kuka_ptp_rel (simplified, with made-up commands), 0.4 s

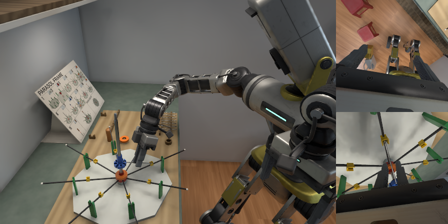R joints 45 62 -52 117 61 -71 -130, 464 -237 102, 41 21 -89, -1 98 22, 19. L joints 119 58 -82 129 123 -104 77, 282 199 322, 0 0 -100, 0 -100 0, 110. Torso joints 368. Base. Camera 650 372 701, -38 -77 -52, -90 43 3

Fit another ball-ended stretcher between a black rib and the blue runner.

R: PTP_REL {A1 0.94, A2 2.22, A3 1.43, A4 2.68, A5 2.43, A6 -1.43, A7 0.60}
L: PTP_REL {A1 0.03, A2 0.01, A3 0.02, A4 0.05, A5 0.03, A6 0.01, A7 0.04}
